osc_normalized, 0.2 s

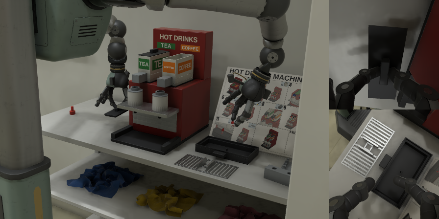R 525 -323 151, -21 35 -91, 75 65 8, 28, tips 0 -24 144, 23 102 129, 0 22 146, -23 103 129. L 531 209 91, 0 0 -100, 20 -98 0, 7, tips 0 14 144, 23 -90 139, 0 -11 146, -23 -90 139. Base. Camera -630 -861 576, 77 56 -30, 59 -81 2

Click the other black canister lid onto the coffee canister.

[0.000, 0.000, 0.000, 0.000, 0.000, 0.000, 0.55, 0.000, 0.000, 0.000, 0.000, 0.000, 0.000, 0.000, 0.000, 0.000, 0.000, 0.000, 0.000, 0.018, 0.035, 0.336, 0.000, 0.009, 0.274, 1.00, 0.000, 0.000, 0.000, 0.000, 0.014, 0.010, 0.000, 0.000, 0.000, 0.000, 0.014, 0.010, 0.000, 0.000, 0.000]
